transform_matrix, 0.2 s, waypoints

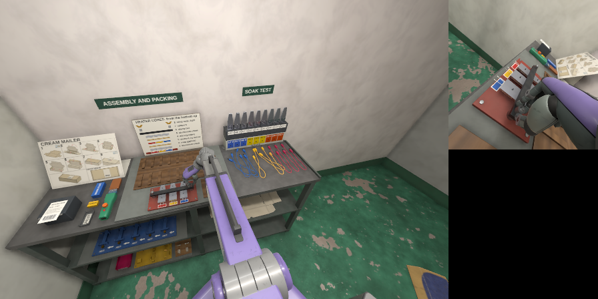R 608 -139 868, 0 0 -100, 46 89 0, 9, tips 14 35 122, 24 61 123, 6 56 123, -8 29 64, -17 30 57. Base. Camera 21 113 1618, 59 -52 -62, -66 -75 0
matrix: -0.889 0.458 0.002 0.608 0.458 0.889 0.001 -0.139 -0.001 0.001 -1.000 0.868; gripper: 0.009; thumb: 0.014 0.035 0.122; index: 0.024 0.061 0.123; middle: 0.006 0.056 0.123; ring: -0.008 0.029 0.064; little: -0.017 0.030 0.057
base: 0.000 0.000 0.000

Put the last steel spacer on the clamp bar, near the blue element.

matrix: -0.889 0.457 0.001 0.608 0.457 0.889 0.000 -0.140 -0.001 0.001 -1.000 0.868; gripper: 0.000; thumb: 0.016 0.043 0.119; index: 0.023 0.058 0.121; middle: 0.006 0.051 0.121; ring: -0.009 0.029 0.064; little: -0.016 0.031 0.058
